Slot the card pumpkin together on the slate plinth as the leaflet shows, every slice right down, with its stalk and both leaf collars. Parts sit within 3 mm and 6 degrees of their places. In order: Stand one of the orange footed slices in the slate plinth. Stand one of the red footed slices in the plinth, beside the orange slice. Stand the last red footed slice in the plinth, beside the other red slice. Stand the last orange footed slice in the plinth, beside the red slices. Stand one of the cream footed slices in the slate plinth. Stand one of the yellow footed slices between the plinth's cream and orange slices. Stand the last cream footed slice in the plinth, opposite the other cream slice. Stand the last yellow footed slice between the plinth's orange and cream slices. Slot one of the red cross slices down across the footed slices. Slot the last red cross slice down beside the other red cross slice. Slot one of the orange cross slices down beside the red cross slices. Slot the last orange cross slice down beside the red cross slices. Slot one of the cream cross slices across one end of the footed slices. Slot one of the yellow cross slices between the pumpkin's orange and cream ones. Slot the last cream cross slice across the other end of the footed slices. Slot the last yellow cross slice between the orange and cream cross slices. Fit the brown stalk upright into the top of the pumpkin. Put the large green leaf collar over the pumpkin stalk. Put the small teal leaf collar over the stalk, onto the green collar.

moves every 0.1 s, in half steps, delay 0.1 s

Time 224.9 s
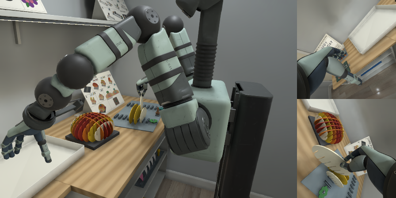C518 R491591541503599516401500515000t513534604i514545605m505538553r492536547e524496488 L428577362500600500596500473081t513510603i518411604m503411605r489410602e494498389

R408498465498442504500t502508497r500501500
R402498463496444503500
R401498462497450501500
R400498464499456502500
R401498462498460504500
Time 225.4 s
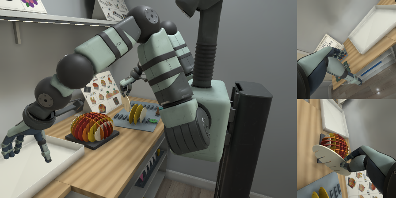C518 R466591533494599513406499466000t513534604i514545605m505538553r492536547e518501495 L427577362500600500596500473081t513510603i518411604m503411605r489410602e494498389

R401498462496464503500
R402498460499468502500
R401498457499470502500
R403498452499472502500
R405498448499476502500
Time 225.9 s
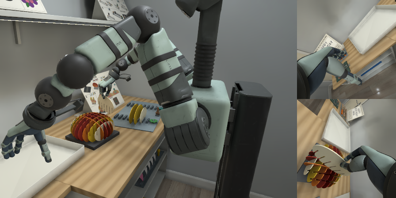C518 R439591522490599509422497437000t513534604i514545605m505538553r492537547e507513501 L428577362500600500596500473081t513510603i518411604m503411605r489410602e495497389

R411498440499478502500
R418500435499480502500
R432510435499482502500
R445520444499486502500
R470530465
